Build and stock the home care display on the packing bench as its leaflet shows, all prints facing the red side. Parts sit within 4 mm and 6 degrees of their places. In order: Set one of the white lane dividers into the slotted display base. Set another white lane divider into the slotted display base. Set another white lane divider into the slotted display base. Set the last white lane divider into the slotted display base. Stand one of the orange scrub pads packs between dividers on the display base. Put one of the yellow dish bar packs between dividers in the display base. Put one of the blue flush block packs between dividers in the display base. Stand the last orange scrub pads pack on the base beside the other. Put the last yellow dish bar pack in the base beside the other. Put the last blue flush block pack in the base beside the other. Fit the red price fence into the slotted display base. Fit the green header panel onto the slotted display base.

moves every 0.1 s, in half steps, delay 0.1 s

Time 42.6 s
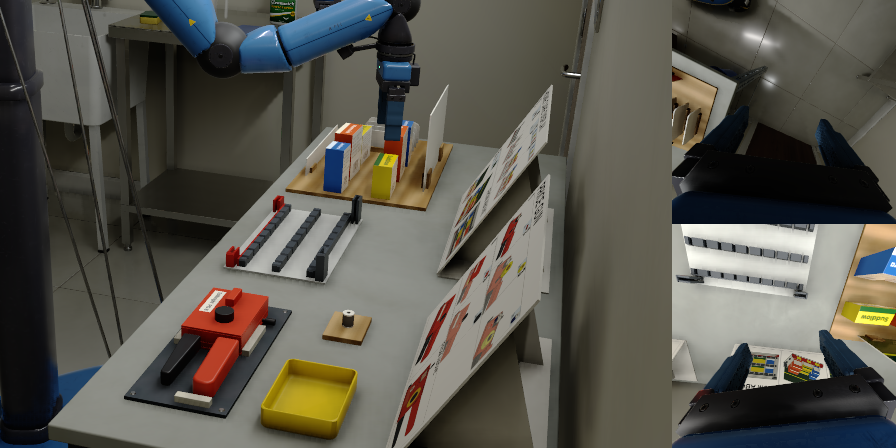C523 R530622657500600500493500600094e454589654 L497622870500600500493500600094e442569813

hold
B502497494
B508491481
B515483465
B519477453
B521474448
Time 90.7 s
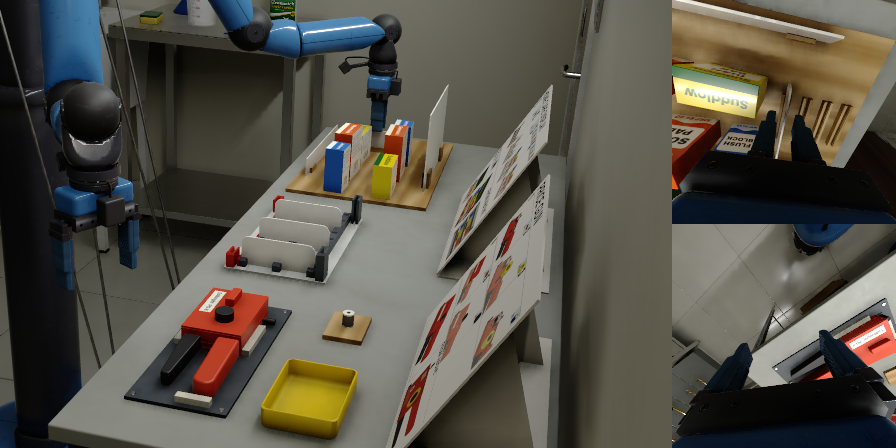C523 R425645538500600499565500576094e400607612 L534658781500600500524500597025e459597753

L500526500
L499518502
L500508500
hold
L498500499500500500476
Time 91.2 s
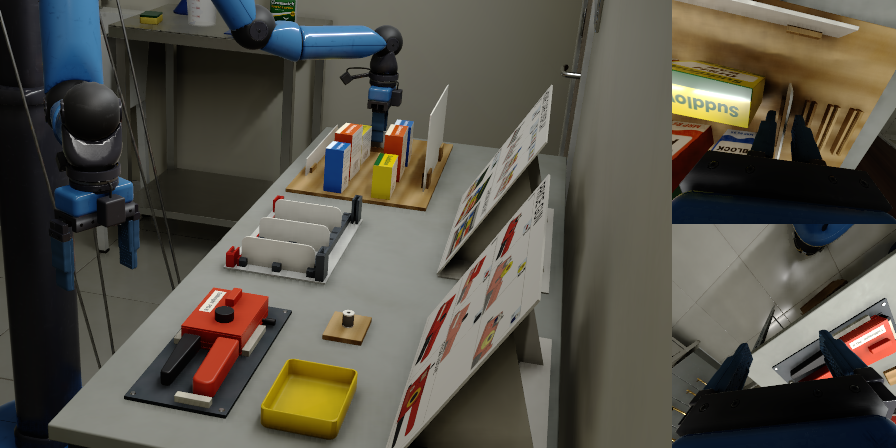C523 R425645538500600499565500576094e400607612 L535664781500600500524500597025e460596754

hold
hold
hold
hold
hold
L500500500
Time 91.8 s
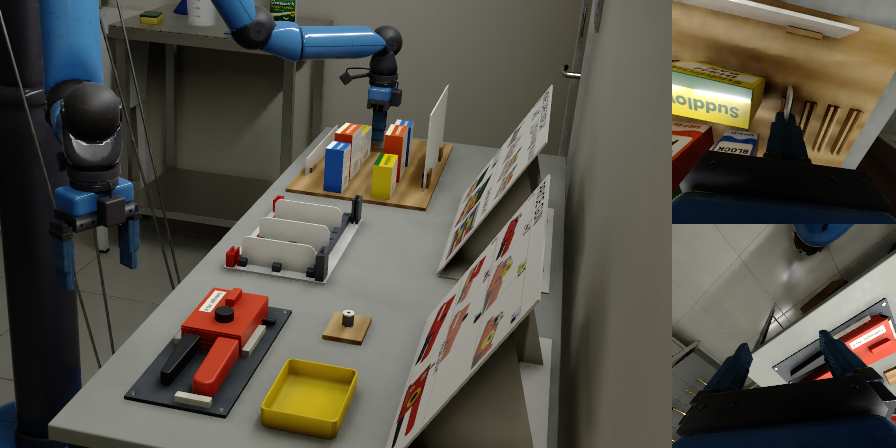C523 R425645538500600499565500576094e400607612 L534664781500600500524500597002e460596754

hold
hold
L500482500
L500460500
L499432497
L496412492501500498500
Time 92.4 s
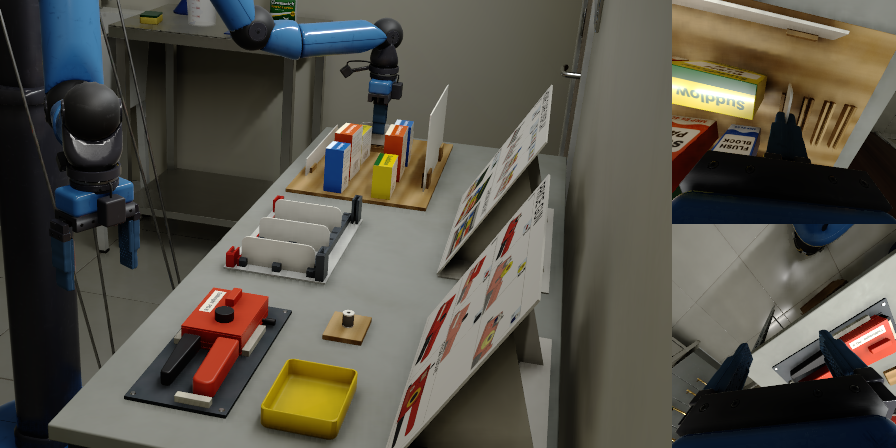C523 R425645538500600499565500576094e400607612 L534658781500600500524500597002e460596754

L492402480501500496500
L486402468503500492500
L477418445502500488500
L469440426503500486500
L465468412502500488500
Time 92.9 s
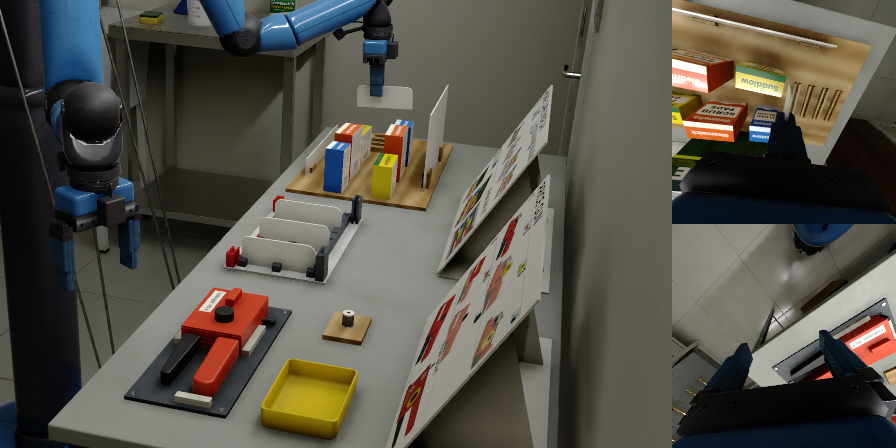C523 R425645538500600499565501576094e400607612 L530633771508600502524496597002e454600750

L462490402499500491500
L462502398496500494500
L462506398495500496500
L462508398
L462508398496500499500
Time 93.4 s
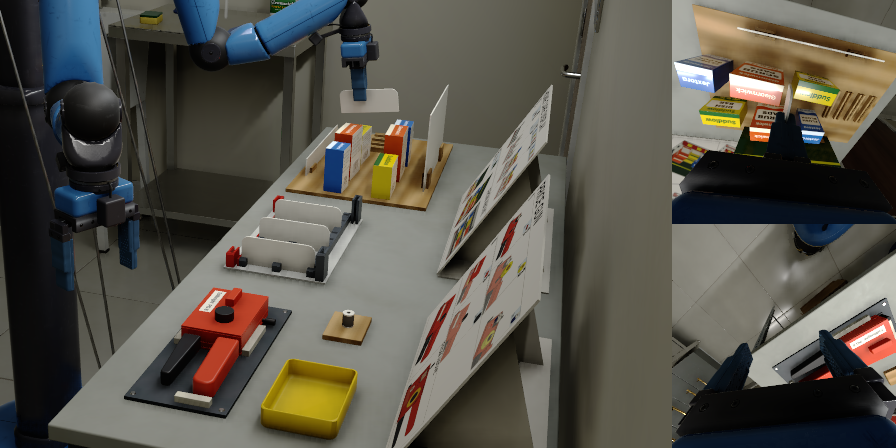C523 R425645538500600499565500576094e400607612 L520631744515599501523495597002e440606740

L462506396494500500500
L462506396493502502500
L462508396493502502500
L462510396495500502500
L464512396496500505500
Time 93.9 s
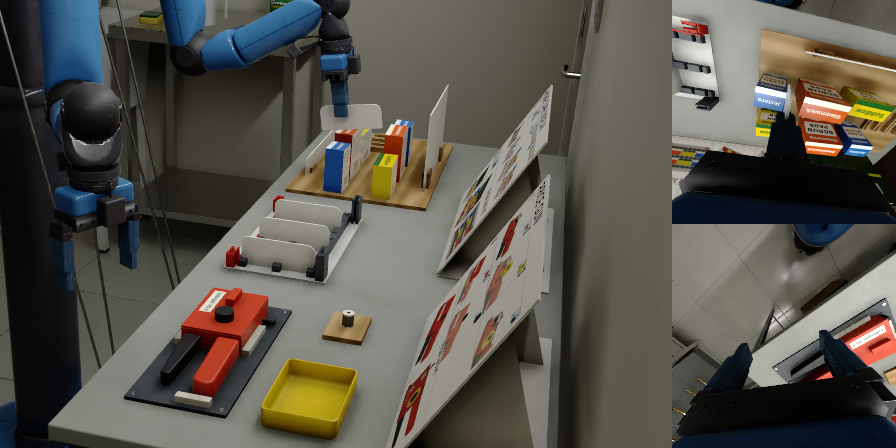C523 R425645538500600499565500576094e400607612 L509633716515599497524499597002e430608735

L464516396495500507500
L466522397497500509500
L467528400500500511500
L470538403504500514500
L472550410505500515500
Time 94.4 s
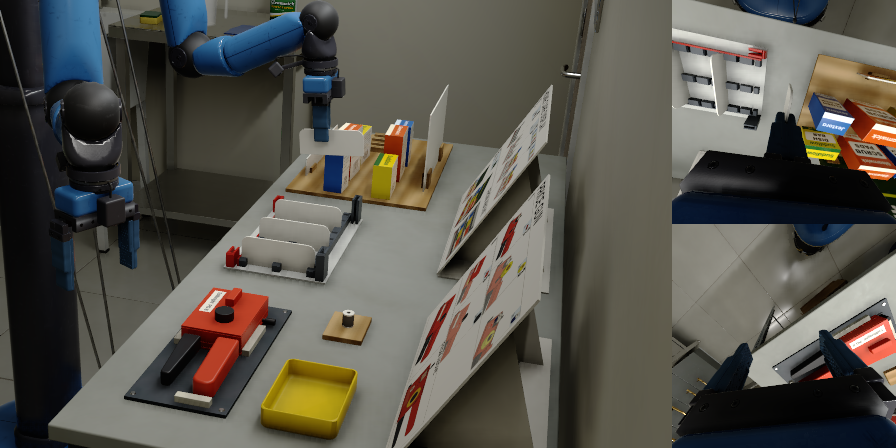C523 R425645538500600499565500576094e400607612 L500639688507600497524501597002e431608729

L477564426505500510500
L483572445502500505500
L490564469
L494548487
L499528497
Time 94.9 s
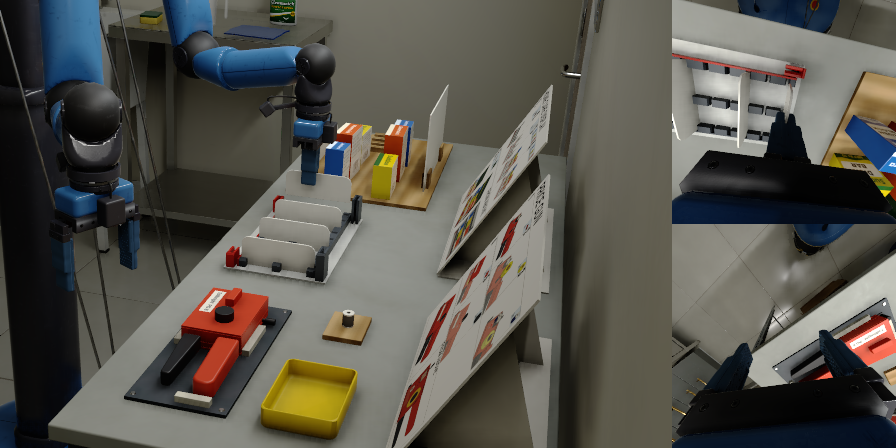C523 R425645538500600499565500576094e400607612 L495656673500600501524499597002e434606723

L500510500
L500502500
hold
L500500500
hold
hold
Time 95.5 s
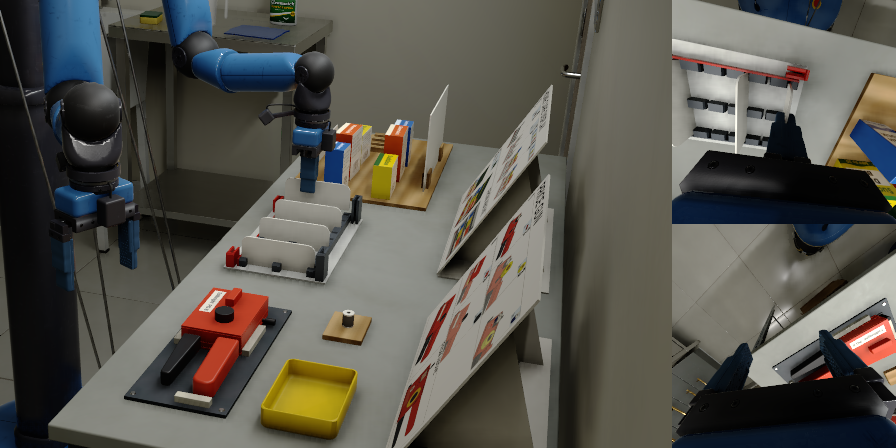C523 R425645538500600499565500576094e400607612 L495659672500600500524500597002e433606723

L500502500499500497500
L500504500498500493500
L500506500496502492500
L500508500
L497508501
L493506502
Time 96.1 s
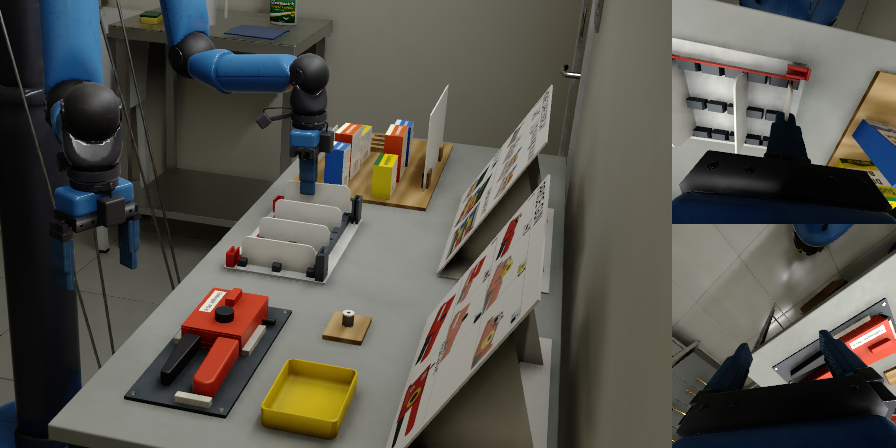C523 R425645538500600499565500576094e400607612 L495660672504600498524501597002e431607724

L494506500
L498508499502500501500
L500510500502500505500
L502508501502500507500
L503506499501500509500
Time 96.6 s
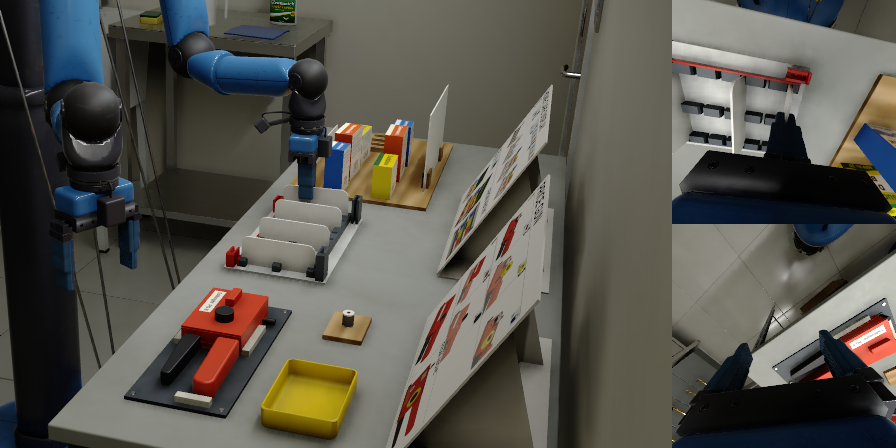C523 R425645538500600499565500576094e400607612 L495663672503600499524500597002e432607724

L503508499
L500508500
hold
L500502500
hold
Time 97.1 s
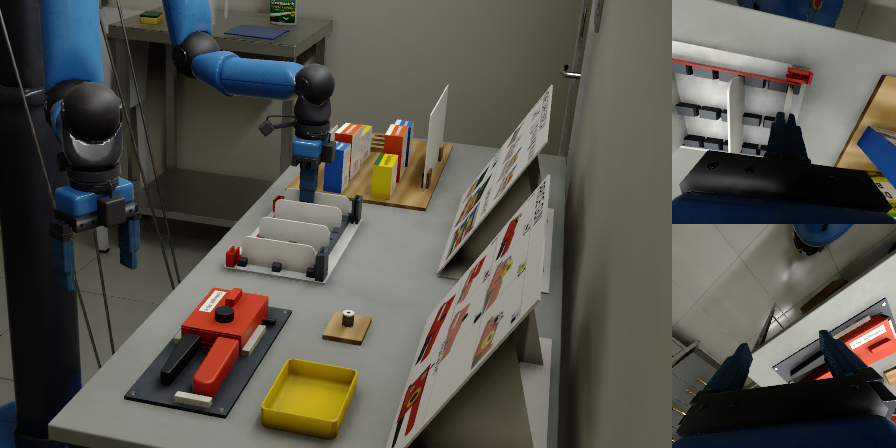C523 R425645538500600499565500576094e400607612 L495664672499600500524500597002e433606723

hold
L500500500500500500510
L500500500500500500506
hold
hold
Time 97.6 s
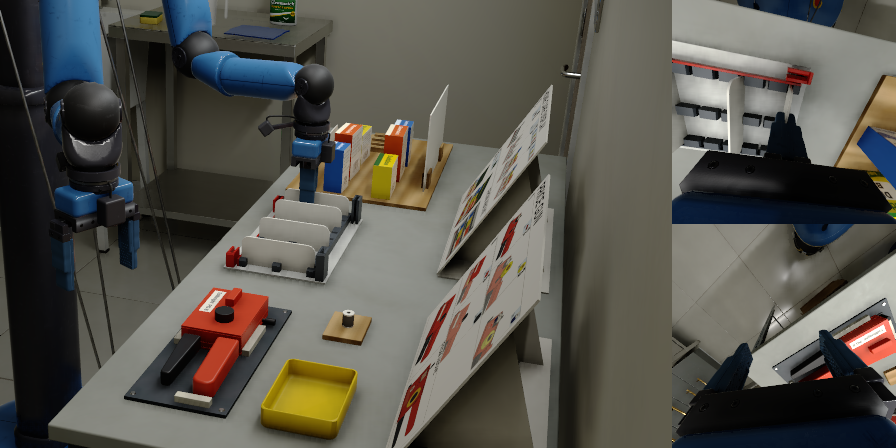C523 R425645538500600499565500576094e400607612 L495665672500600500524500597002e433606723

hold
L500500500
L500500500500500500519
hold
hold
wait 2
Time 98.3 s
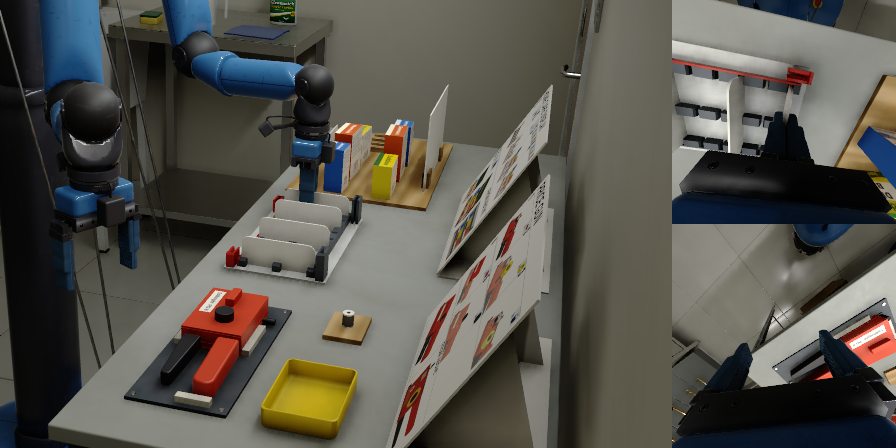C523 R425645538500600499565500576094e400607612 L495665672500600500524500597014e433606723

hold
hold
hold
L500472500
L501444503500502500500
L508436513500510500500
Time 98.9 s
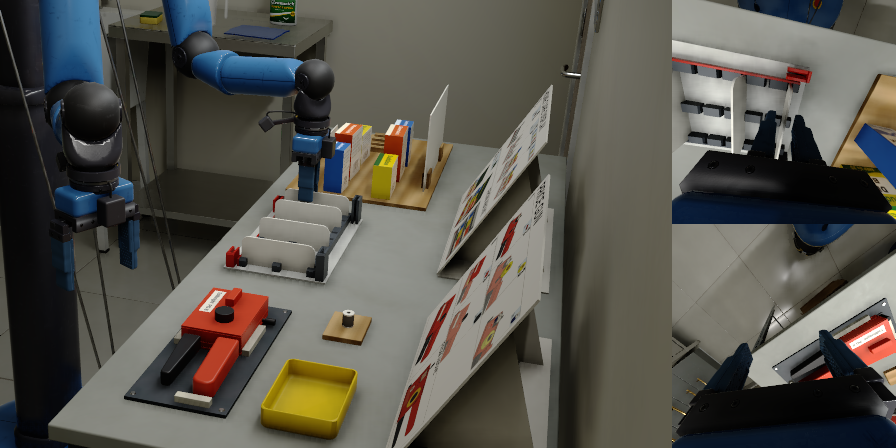C523 R425645538500600499565500576094e400607612 L495660672500600500524500597025e433606723

L518440527500520500500
L527452539500528500500
L531464545502534501500
L532474547502536501500
L532478547500536500535
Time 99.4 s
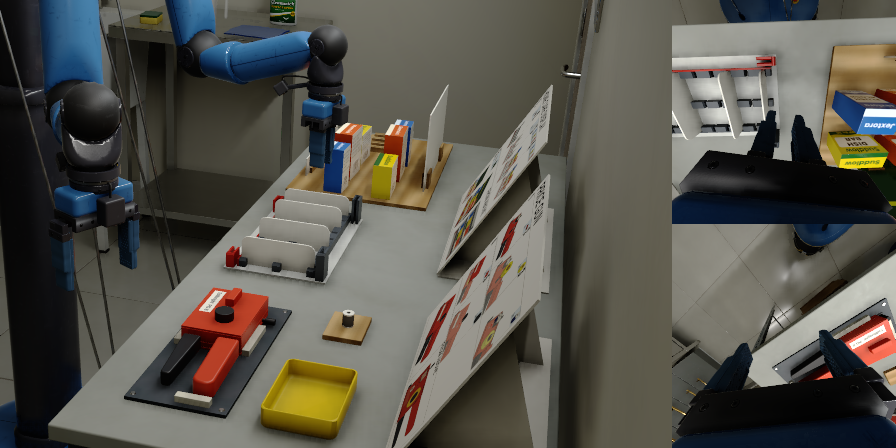C523 R425645538500600499565500576094e400607612 L501647682500600500547500588025e436606724

L532482547500534500500
L530484547500534500500
L531486545500536500500
L533488545501536498500
L532490547501536498500
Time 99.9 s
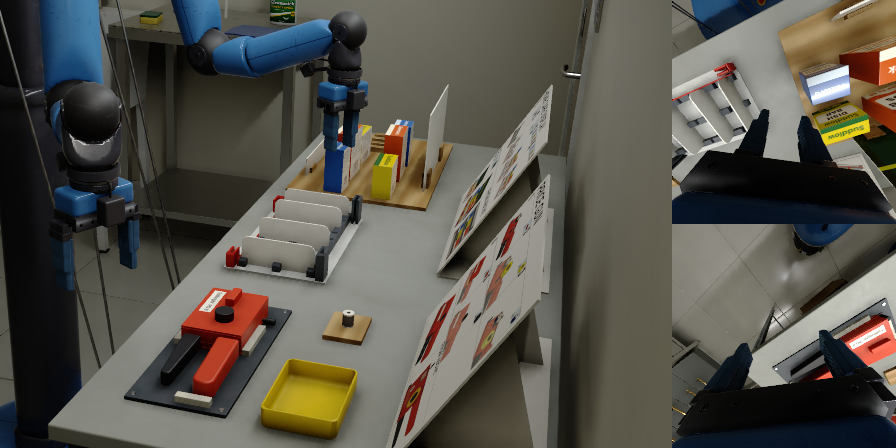C523 R425645538500600499565500576094e400607612 L510642695500600499574501567049e440605726

L532490547501536498500
L532490547501534498500
L530492547501534498500
L530492547501536498500
L533492545501536498500
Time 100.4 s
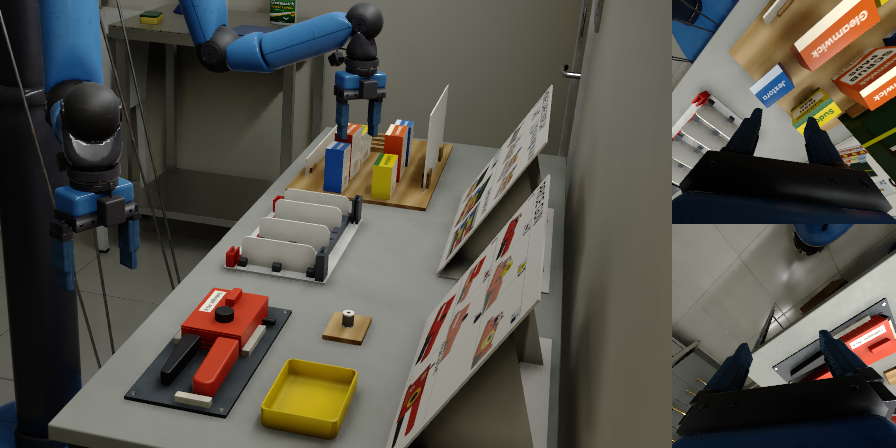C523 R425645538500600499565500576094e400607612 L519640708501600499592500538060e445604729

L532492547503536499500
L530492547502534501500
L532492547502534501500
L532494547502536501500
L531494545500536500500
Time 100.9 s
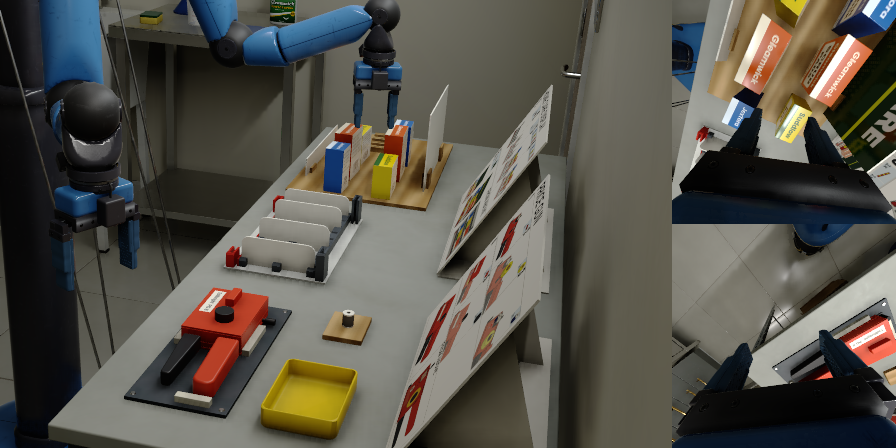C523 R425645538500600499565500576094e400607612 L528638721501600500600499505060e451602732

L530494542500532500500
L527494539502526501500
L524496536502518501500
L531498545500510500500
L537500553
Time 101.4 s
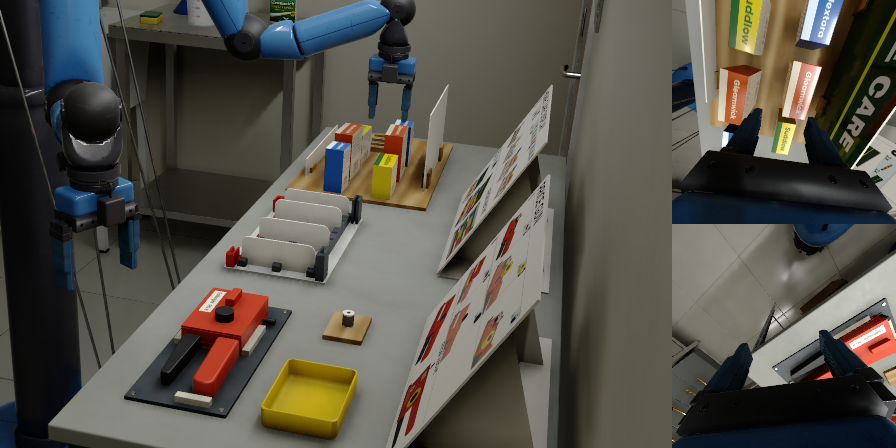C523 R425645538500600499565500576094e400607612 L536637732499600500598501480060e458598735

L529508544
L518516527
L508512513
L501504503
hold
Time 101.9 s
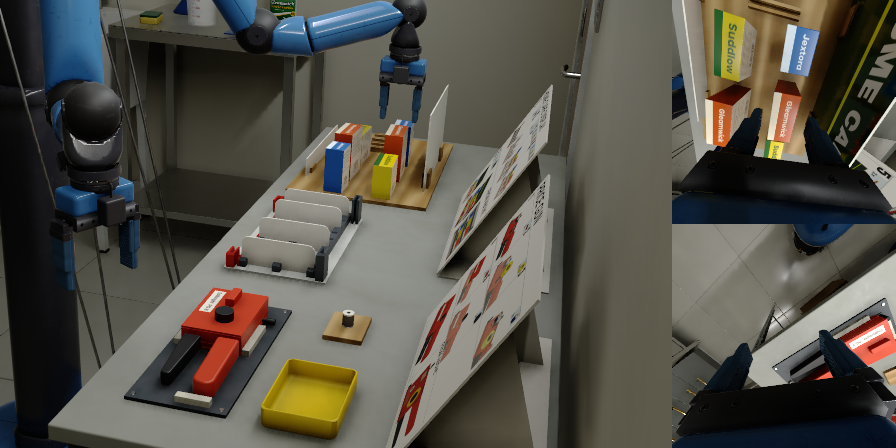C523 R425645538500600499565500576094e400607612 L542639741499600500598501479060e464595739

hold
hold
hold
L498518489
L496536482
L496540486
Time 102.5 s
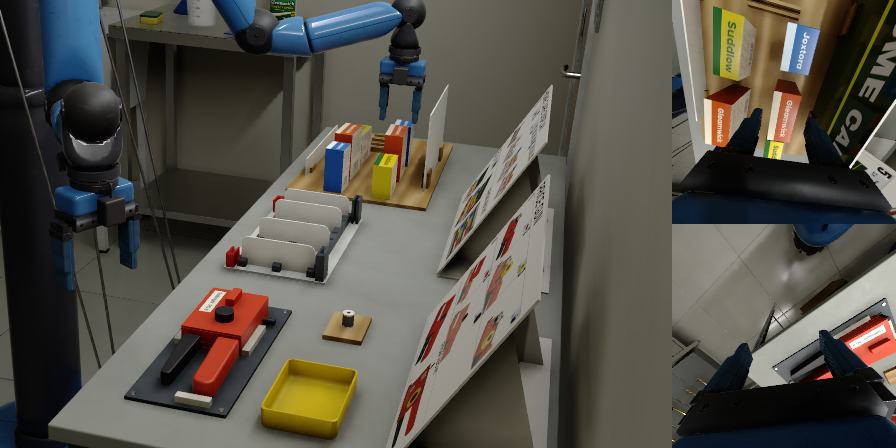C523 R425645538500600499565500576094e400607612 L542641740500600500598500479060e463596738

L498534495
L498528499
L499520502
L499510502
hold
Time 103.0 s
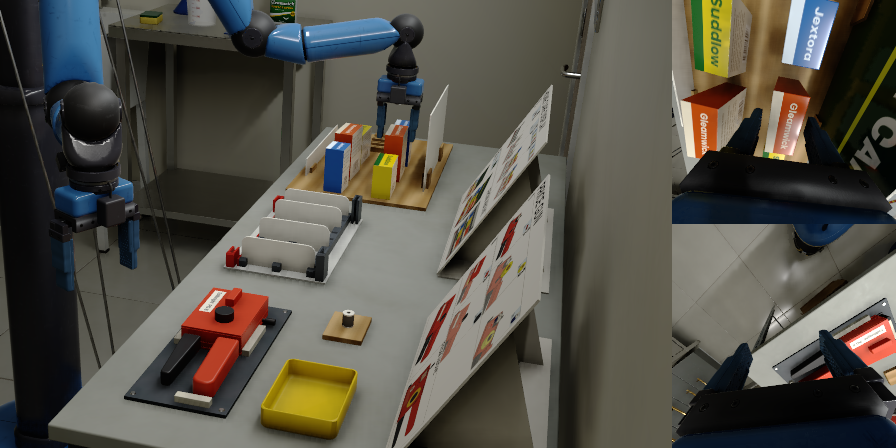C523 R425645538500600499565500576094e400607612 L541650738499600500598501479060e462597738

hold
L500498500500502500477
hold
L500500500
hold
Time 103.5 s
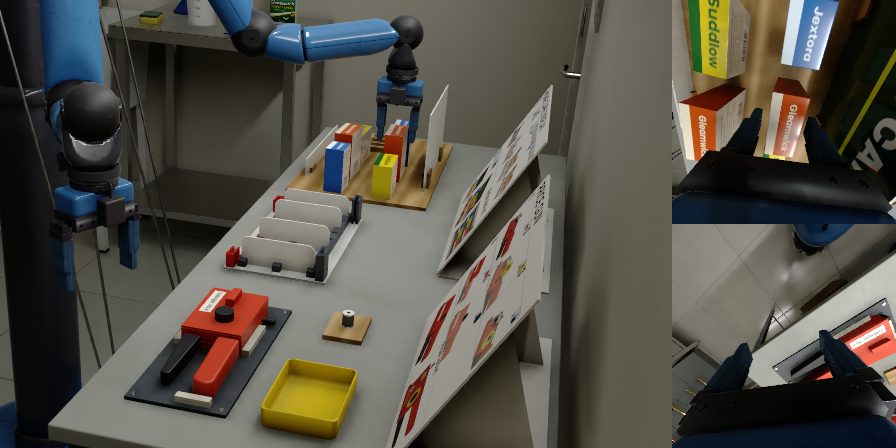C523 R425645538500600499565500576094e400607612 L541650738500600500598500479056e462597738

hold
hold
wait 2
L500482500501500498500
L498460499
L496434494501500492500
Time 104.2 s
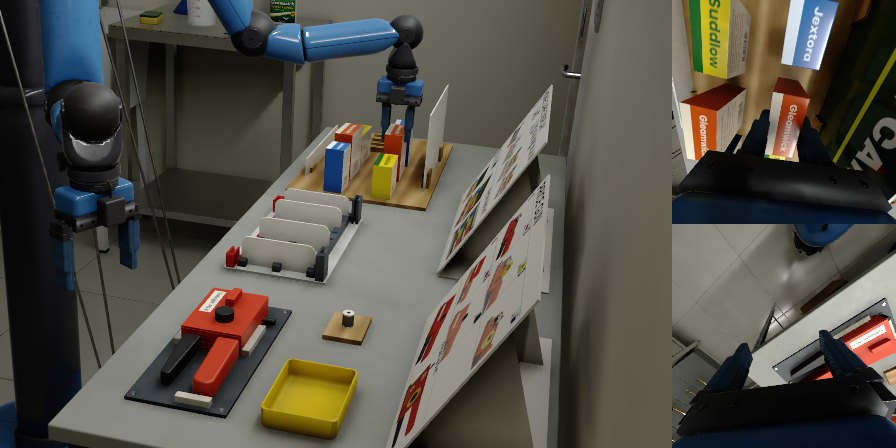C523 R425645538500600499565500576094e400607612 L541649738500600500598500479039e461597738

L490416486499500485500
L480414467498500482500
L470422447498500482500
L462448425496500486500
L460474410496500492500
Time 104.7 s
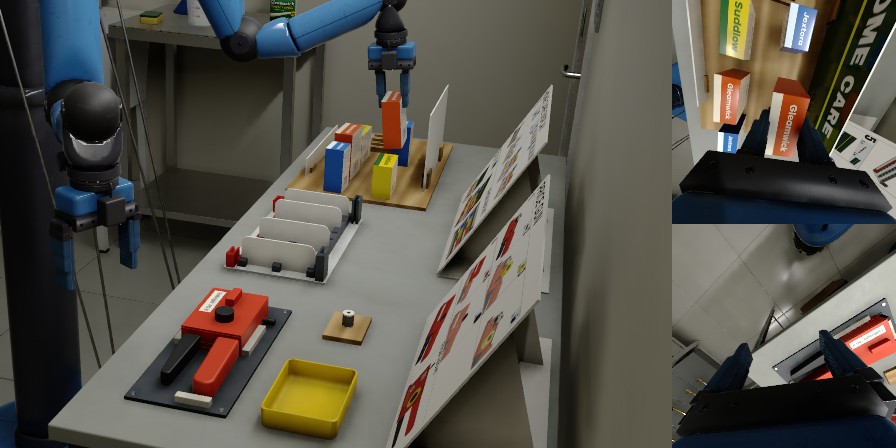C523 R425645538500600499565500576094e400607612 L537628731514599499597486479039e455600735

L460494401495502496500
L461504400494502500500
L461506400495502502500
L461506400497502503500
L460506401496500505500
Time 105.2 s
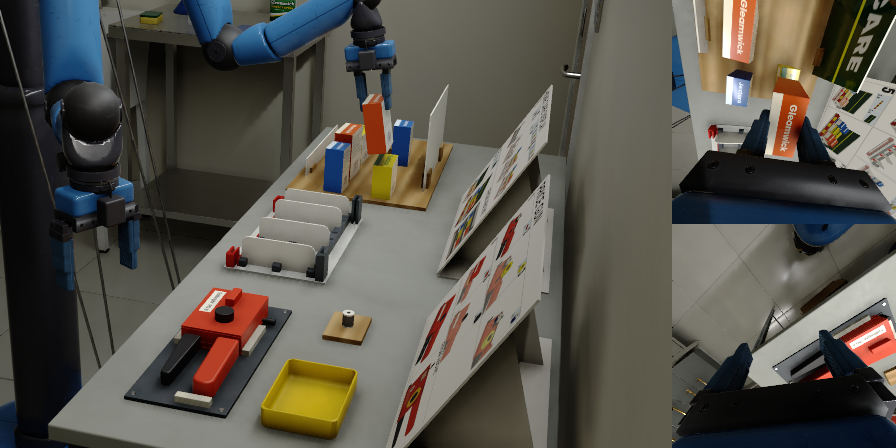C523 R425645538500600499565500576094e400607612 L526626704518598495596482478039e447603728

L460506401496500505500
L463506400496502505500
L463506400497502508500
L463506400499502508500
L463504400500502506500
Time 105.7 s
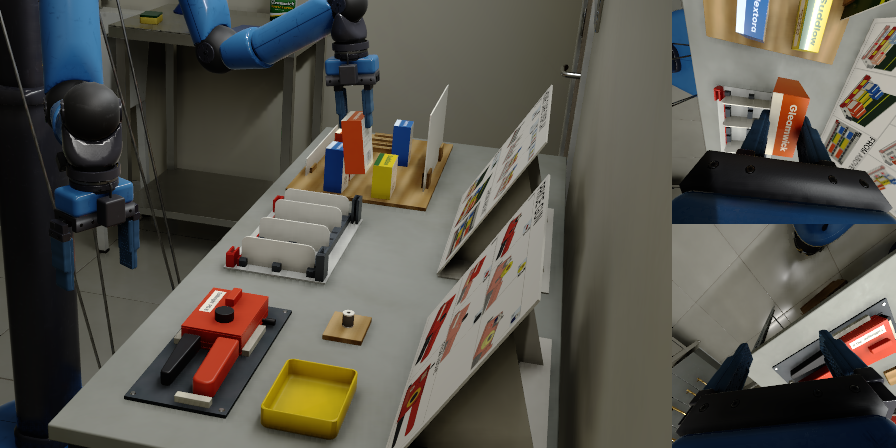C523 R425645538500600499565500576094e400607612 L515628677513599493597486478039e446602719

L465504401501500509500
L465506401505500510500
L467506401507502511500
L467506401509502512500
L464508403506500508500
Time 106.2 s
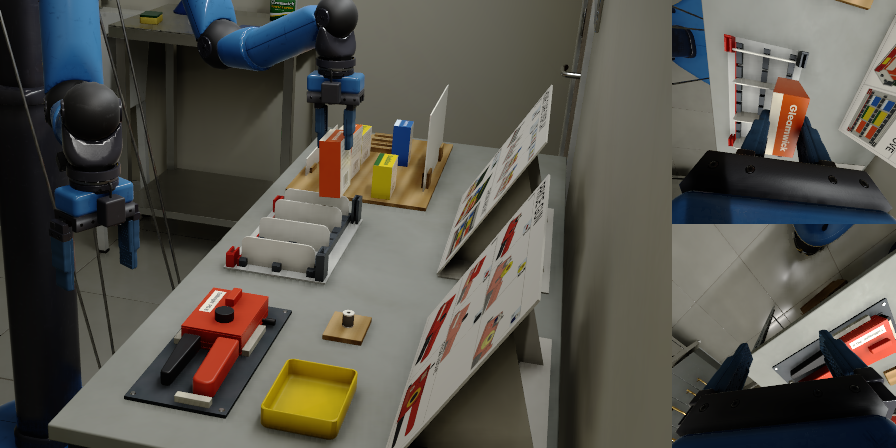C523 R425645538500600499565500576094e400607612 L506629649504600497597496477039e449596704

L463508405501500503500
L465510412
L468514421
L477518445
L488520468
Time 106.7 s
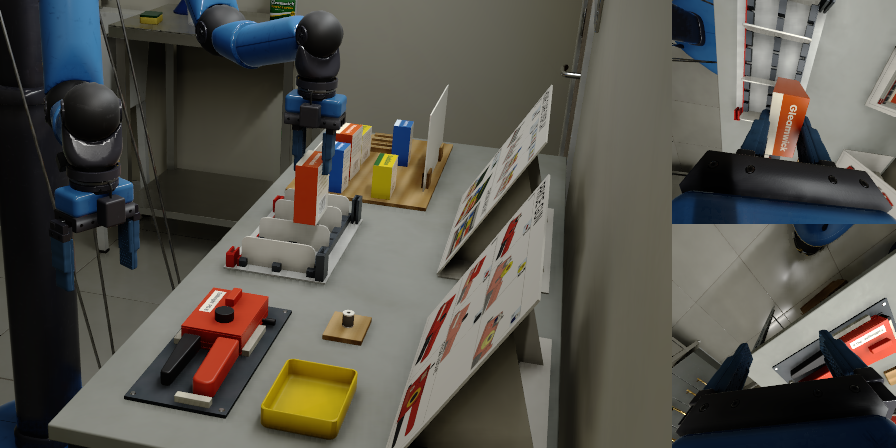C523 R425645538500600499565500576094e400607612 L496633623500600501597500476039e450586688

L498514487
L501506498
hold
hold
hold
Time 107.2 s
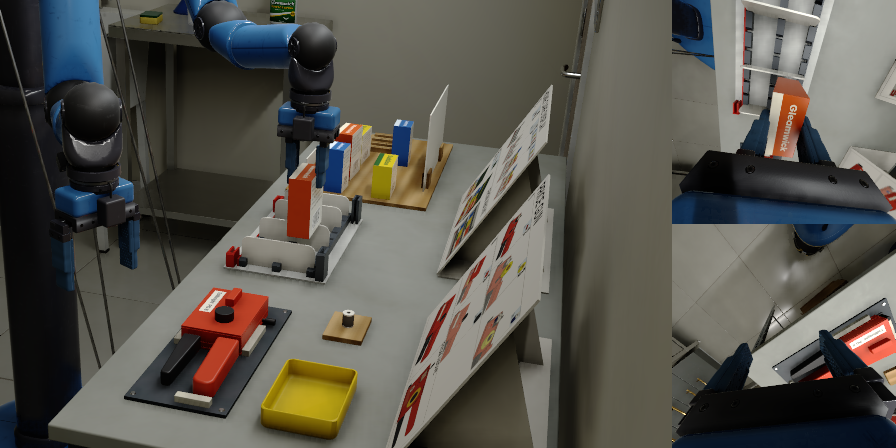C523 R425645538500600499565500576094e400607612 L494636619500600500597500476039e450584686

L500512500
L501528498
L501542498
L500548500
L499542502
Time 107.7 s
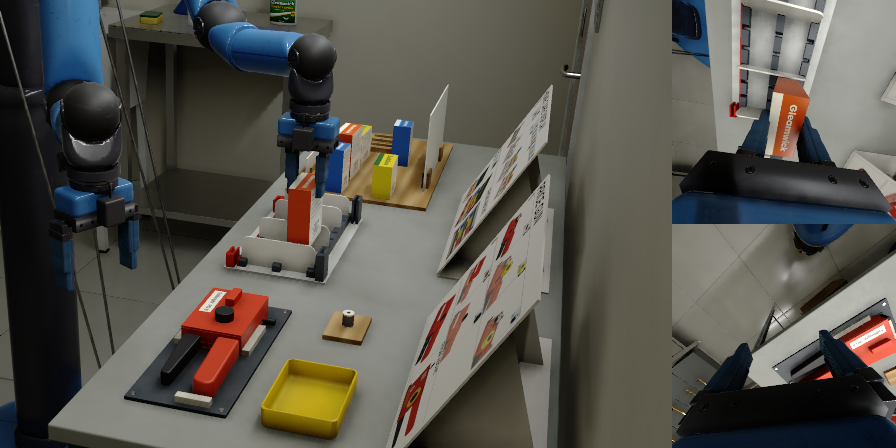C523 R425645538500600499565500576094e400607612 L494642619500600500597500476039e450584685

L500532500500500500500
L500524500
L500518500
hold
hold
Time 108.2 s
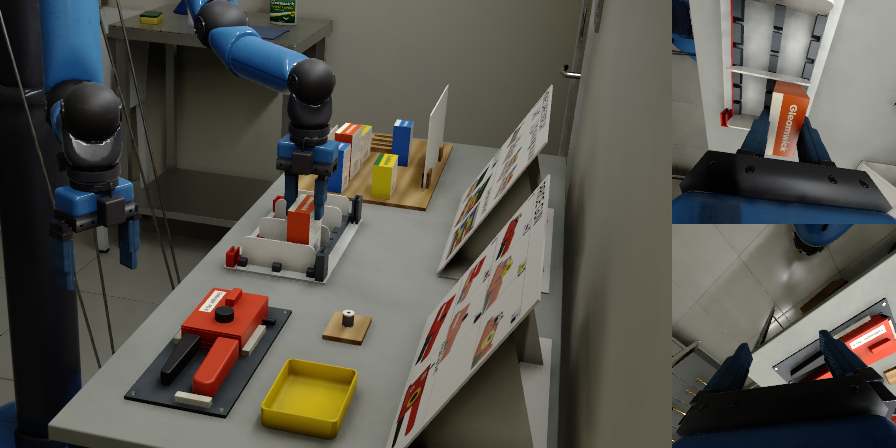C523 R425645538500600499565500576094e400607612 L494651619500600500597500476039e450584685

L497500501500500500511
hold
hold
L500500500
hold
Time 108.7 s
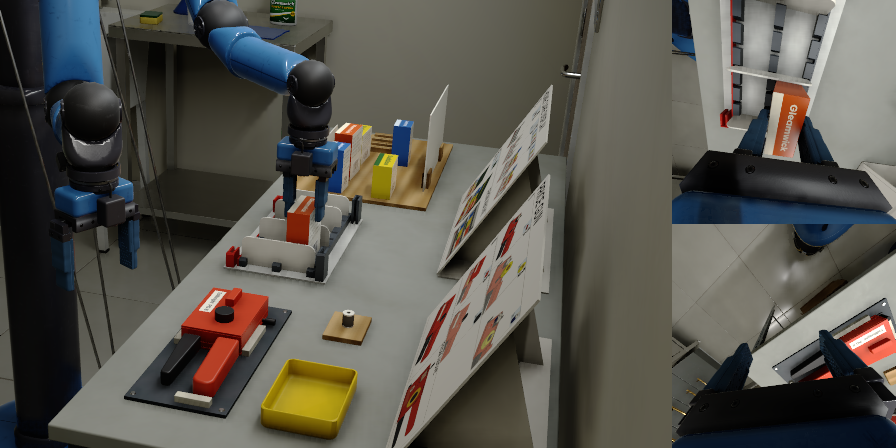C523 R425645538500600499565500576094e400607612 L494651619500600500597500476050e450584685

hold
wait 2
L500472500
L501448504
L509452524
L519468549
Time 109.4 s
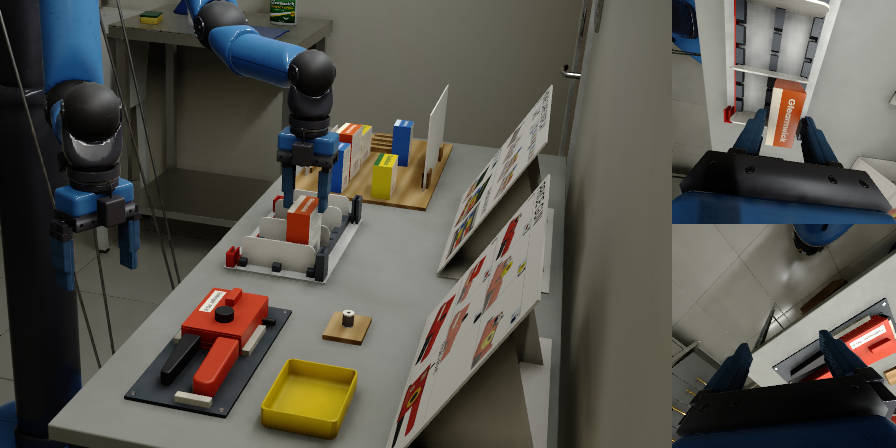C523 R425645538500600499565500576094e400607612 L494645619500600500597500476050e450584686

L532480573
L540488590
L543494600
L542498599500498500510
L542502597
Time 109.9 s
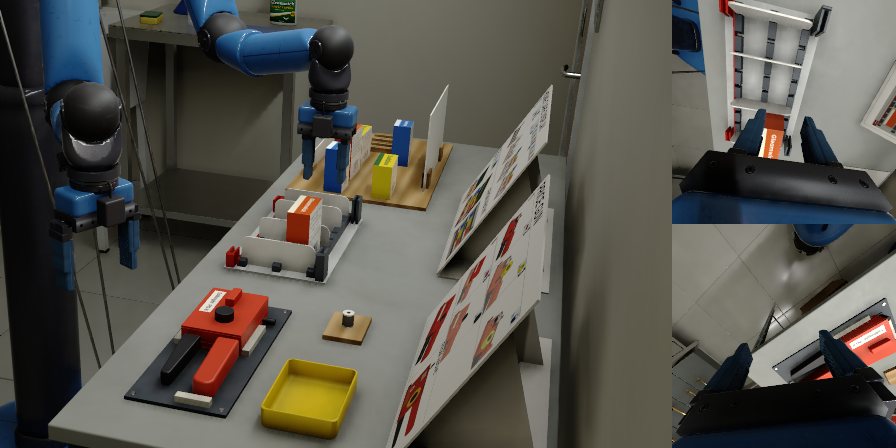C523 R425645538500600499565500576094e400607612 L503640639500600500597500476050e450593699

L540502597
L540502597
L542504597502498501500
L542506597
L542506597
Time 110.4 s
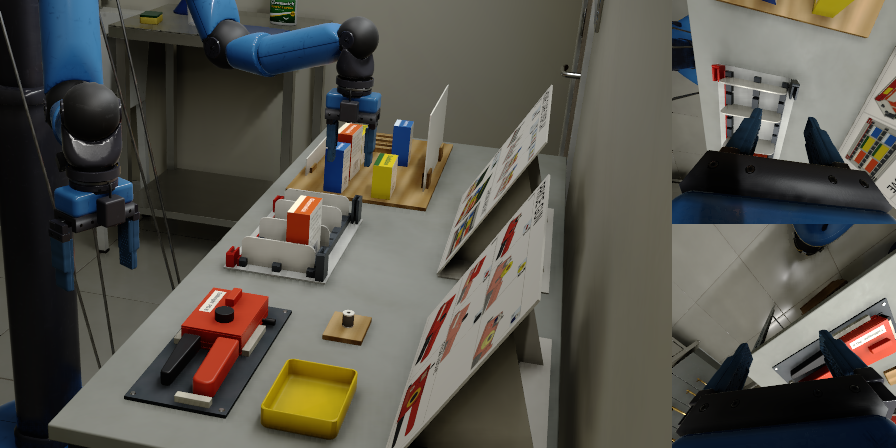C523 R425645538500600499565500576094e400607612 L515640667500600500597500478060e451598712

L543506595
L540506597
L540506597
L541508595
L539510588
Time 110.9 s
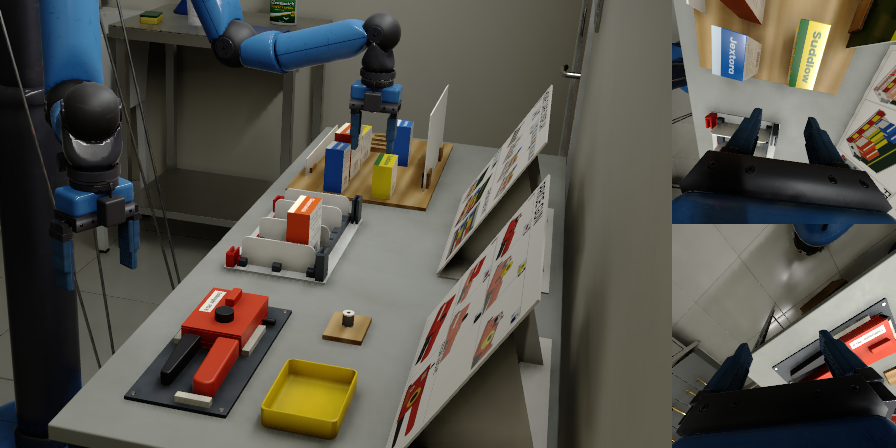C523 R425645538500600499565500576094e400607612 L527642694500600500598500478060e454599723

L534514580
L524520557
L514520532
L504512512
L501506503
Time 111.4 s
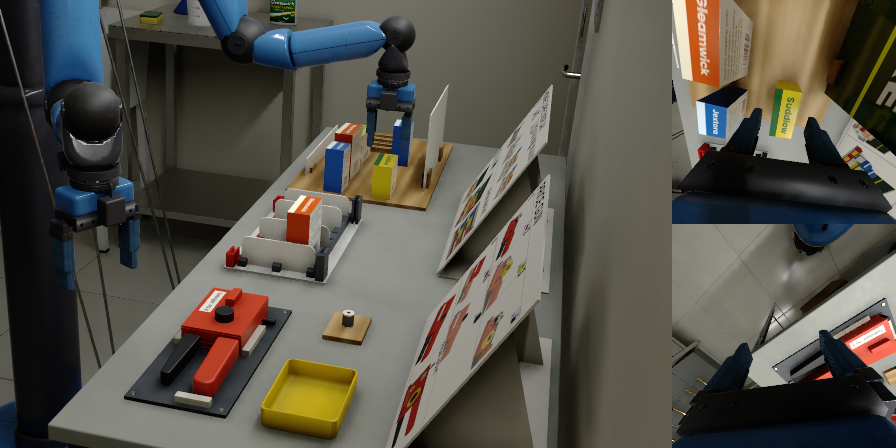C523 R425645538500600499565500576094e400607612 L535647712500600500598500478060e457599729

hold
L500500500500498500500
hold
hold
L497518490
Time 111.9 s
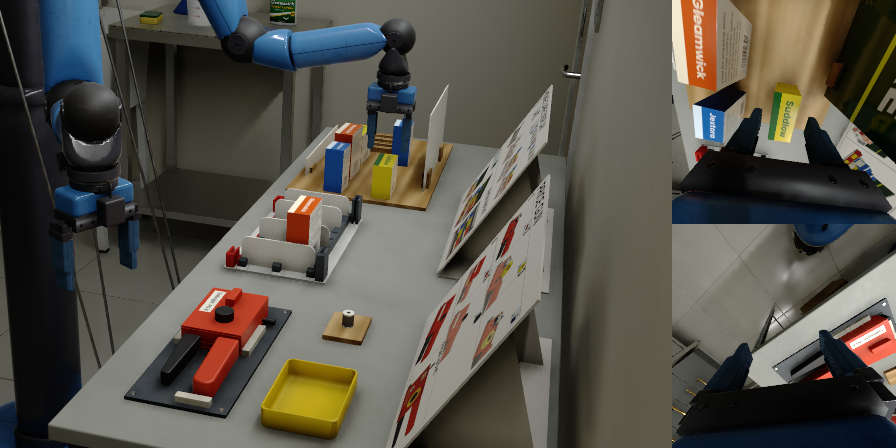C523 R425645538500600499565500576094e400607612 L535648713500600500598500479060e457599729

L496536482500498500500
L496540486
L499534496
L500526500
L499518502
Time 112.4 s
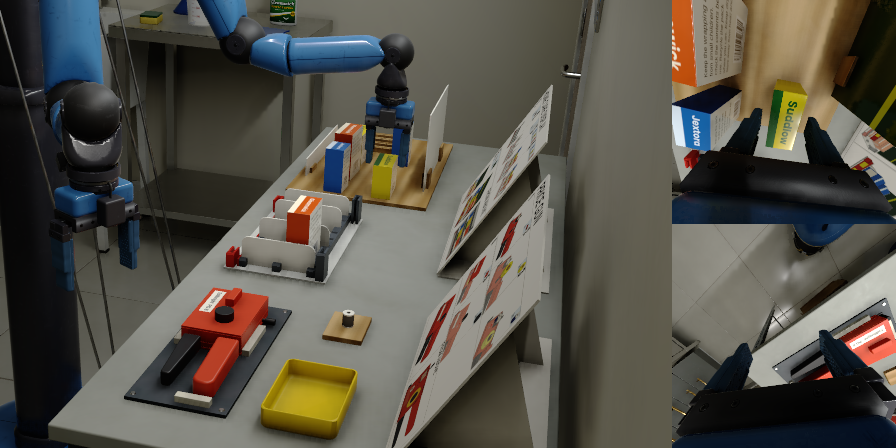C523 R425645538500600499565500576094e400607612 L535656710500600500598500480060e457599728

hold
L500502500
L500500500501500498477
hold
hold
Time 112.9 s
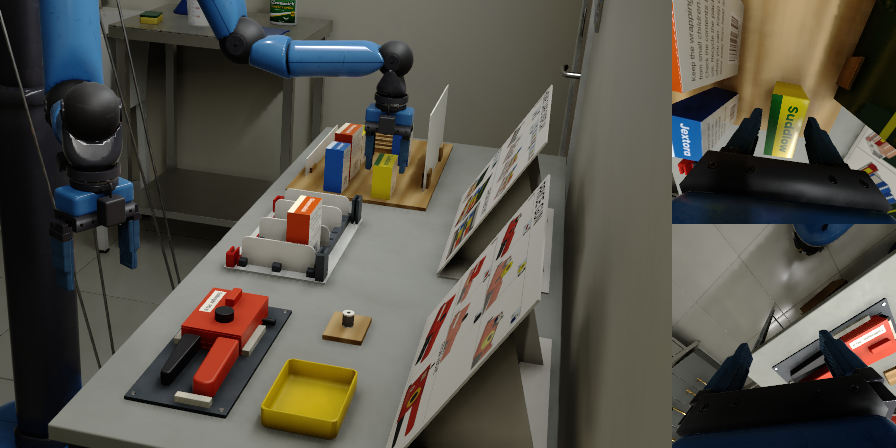C523 R425645538500600499565500576094e400607612 L535659710500600500598500480060e457599728

hold
hold
hold
hold
hold
L500482500
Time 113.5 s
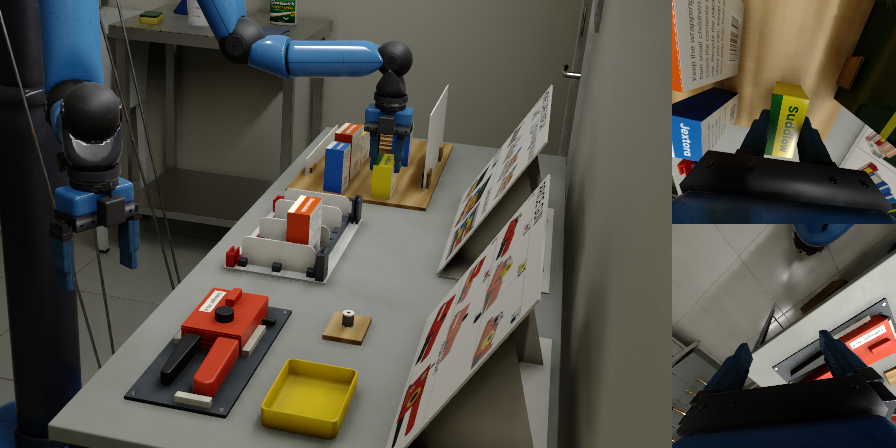C523 R425645538500600499565500576094e400607612 L535659710500600500598500480040e457599728

L497462497
L488446479
L477440456
L466448433
L457462417499502502500
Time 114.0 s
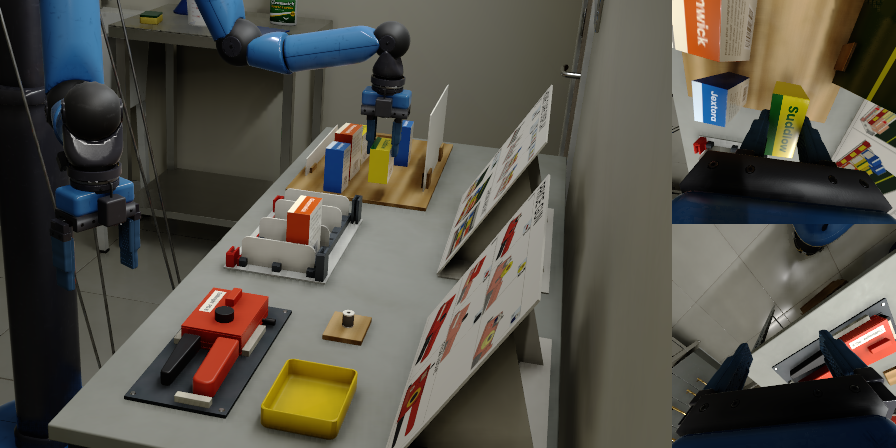C523 R425645538500600499565501576094e400607612 L531647703501600500598499480040e455599727

L455474410
L454482408500502500500
L454488408
L452490407500502500500
L452490407
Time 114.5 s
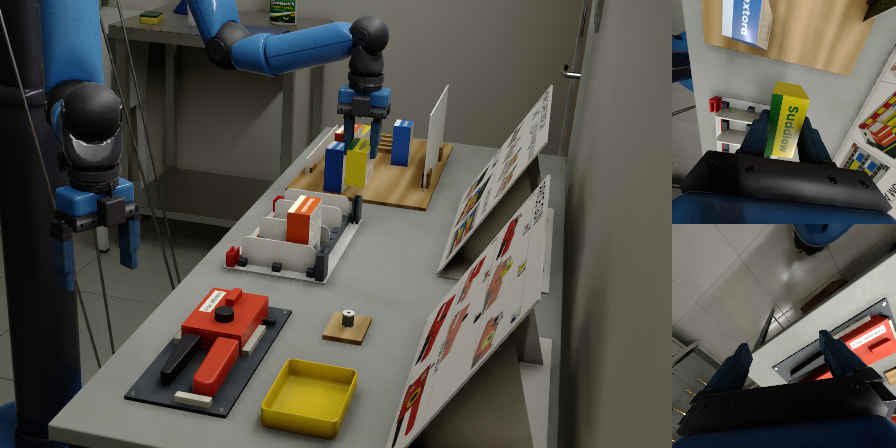C523 R425645538500600499565500576094e400607612 L518642678500600501598500478040e451600718

L452492407499502502500
L454494408
L453496410498502499500
L455500416
L462504427
